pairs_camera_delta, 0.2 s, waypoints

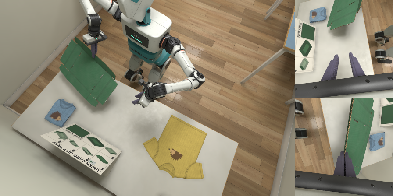R -369 -297 1090, -26 56 79, -66 49 -57, 2. L -72 10 974, -51 17 84, 42 -80 42, 35. Base. Camera 1196, 3 -36 -93

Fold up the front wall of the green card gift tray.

R: position x=-1 y=+5 z=-2 rotation rx=+0.4 ry=+4.0 rz=+7.6 grip=-2 | L: position x=+0 y=+0 z=+0 | base forward=+0 left=+0 turn_left=+0.0
